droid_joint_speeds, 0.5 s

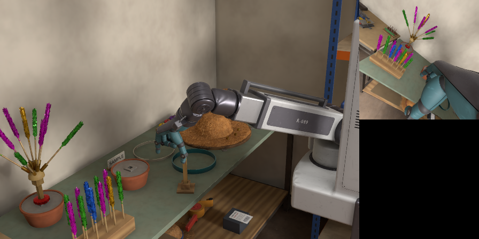R joints -59 111 59 -33 -92 56, 420 439 1101, 0 0 -100, 100 -7 0, 54, tips 15 -2 122, 16 96 121, 6 36 87, -9 32 79, -18 32 71. Torso joints 607. Base. Camera -266 1320 1696, 54 -74 -40, -82 -57 -5

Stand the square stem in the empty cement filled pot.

[0.34, -0.12, -0.056, -0.07, -0.04, 0.29, 0.67, 0.000, 0.026, 0.000, 0.001, -0.020, 0.002, 0.000, 0.000, 0.000, 0.000, 0.000, 0.000, 0.000, 0.000, 0.000, 0.000, 0.000, 0.000, 0.000]
